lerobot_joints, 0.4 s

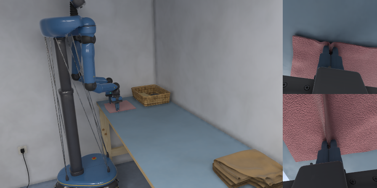R joints -32 -11 92 0 -81 -55, 315 -67 16, 1 1 -100, 100 -5 1, 5. L joints -9 -15 96 0 -81 97, 325 175 17, 0 0 -100, 100 -5 0, 5. Torso joints 843. Base. Camera -343 -2194 788, 38 88 -28, 91 -41 -5
{"right_j1.pos": -32.3, "right_j2.pos": -10.9, "right_j3.pos": 92.2, "right_j4.pos": 0.0, "right_j5.pos": -80.9, "right_j6.pos": -55.0, "right_grip.pos": 5, "left_j1.pos": -9.4, "left_j2.pos": -15.3, "left_j3.pos": 96.1, "left_j4.pos": -0.1, "left_j5.pos": -80.6, "left_j6.pos": 96.7, "left_grip.pos": 5, "t1.pos": 842.6, "forward.pos": 0.0, "left.pos": 0.0, "turn_left.pos": 0.0}

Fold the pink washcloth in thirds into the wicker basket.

{"right_j1.pos": -32.3, "right_j2.pos": -11.1, "right_j3.pos": 92.7, "right_j4.pos": 0.1, "right_j5.pos": -81.3, "right_j6.pos": -55.0, "right_grip.pos": 0, "left_j1.pos": -9.3, "left_j2.pos": -15.3, "left_j3.pos": 96.3, "left_j4.pos": -0.1, "left_j5.pos": -80.8, "left_j6.pos": 96.6, "left_grip.pos": 0, "t1.pos": 842.2, "forward.pos": 0.0, "left.pos": 0.2, "turn_left.pos": 0.0}
